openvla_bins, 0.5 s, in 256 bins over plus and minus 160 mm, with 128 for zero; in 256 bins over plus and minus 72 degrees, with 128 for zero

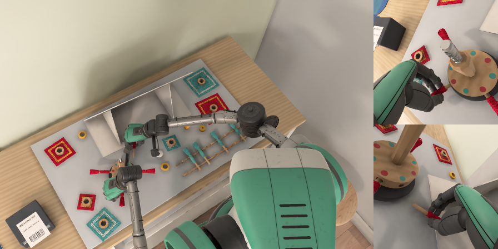R -215 83 1556, -11 39 91, -99 -8 -8, 8, tips 15 35 125, 24 58 126, 7 58 125, -10 43 56, -22 41 51. L -247 251 1441, 21 46 86, 98 -14 -16, 8, tips 14 -34 125, 24 -56 125, 5 -56 125, -10 -43 56, -22 -42 51. Base. Camera 2261, 8 -47 -88

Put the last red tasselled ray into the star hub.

108 131 110 123 114 128 0 128 128 128 128 128 128 128 128 128 128 128 128 128 128 128 128 128 128 128 128 128 0 128 128 128 128 128 128 128 128 128 128 128 128 128 128 128 128 128 128
